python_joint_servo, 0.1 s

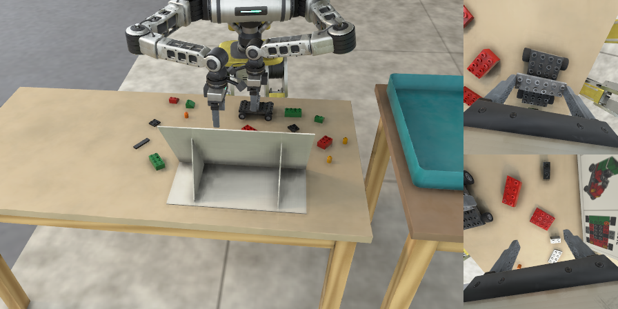R joints 89 35 -92 101 -91 89 -14, 442 -123 113, 0 -1 -100, 98 -18 0, 88. L joints 90 15 -104 122 -97 78 8, 278 8 60, 0 0 -100, -99 15 0, 95. Torso joints 302. Base. Camera 1615 -70 948, -76 -1 -65, 1 100 -3
right.servo_j([1.556, 0.608, -1.597, 1.755, -1.589, 1.546, -0.244])
right.gripper.move(0.088)
left.servo_j([1.575, 0.263, -1.819, 2.123, -1.698, 1.362, 0.147])
left.gripper.move(0.095)
torso.move(0.302)
base.move(0.000, 0.000, 0.000)

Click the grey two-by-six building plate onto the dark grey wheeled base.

right.servo_j([1.500, 0.597, -1.617, 1.724, -1.641, 1.502, 0.098])
left.servo_j([1.575, 0.265, -1.819, 2.125, -1.698, 1.362, 0.151])
left.gripper.move(0.085)
